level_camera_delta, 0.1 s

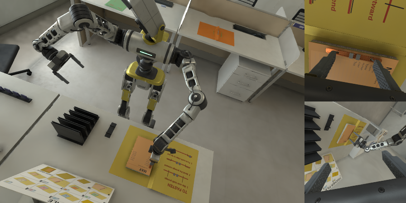R -300 730 656, 79 46 -41, 61 -58 54, 110. L 188 1016 325, 0 100 0, -31 0 -95, 79. Base. Camera 1064, 14 80 58, 98 -17 0

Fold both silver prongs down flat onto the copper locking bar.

R500500500 L500500500500500500501 B500500500
